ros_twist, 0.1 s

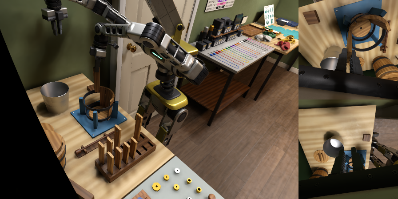R 482 -381 392, 0 0 -100, -96 -28 0, 16. L 380 -156 268, 19 4 -98, 34 94 10, 9. Base. Camera 815 708 864, -55 -56 -62, -78 61 14

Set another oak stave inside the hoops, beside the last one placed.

right_twist: {linear: {x: 0.000, y: 0.000, z: 0.000}, angular: {x: 0.00, y: 0.00, z: 0.00}}
right_gripper: {position: 0.016}
left_twist: {linear: {x: 0.002, y: 0.012, z: -0.156}, angular: {x: 0.00, y: 0.00, z: 0.00}}
left_gripper: {position: 0.000}
cmd_vel: {linear: {x: 0.000, y: 0.000}, angular: {z: 0.00}}
